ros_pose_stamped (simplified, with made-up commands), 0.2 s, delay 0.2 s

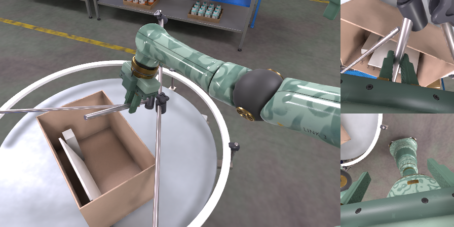R 346 38 588, 0 0 -100, 0 -100 0, 110. L 572 431 263, 2 35 -93, -95 -29 -13, 15. Camera 73 556 789, 60 -31 -74, -42 -91 3
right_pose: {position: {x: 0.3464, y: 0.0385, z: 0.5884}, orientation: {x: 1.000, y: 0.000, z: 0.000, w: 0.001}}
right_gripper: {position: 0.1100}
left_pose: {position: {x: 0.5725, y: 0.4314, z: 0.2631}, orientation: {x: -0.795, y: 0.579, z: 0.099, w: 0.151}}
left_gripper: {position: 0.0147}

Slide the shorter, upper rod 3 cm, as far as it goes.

right_pose: {position: {x: 0.3465, y: 0.0378, z: 0.5885}, orientation: {x: 1.000, y: 0.000, z: 0.000, w: 0.000}}
left_pose: {position: {x: 0.5731, y: 0.4293, z: 0.2636}, orientation: {x: -0.795, y: 0.579, z: 0.099, w: 0.151}}
left_gripper: {position: 0.0547}
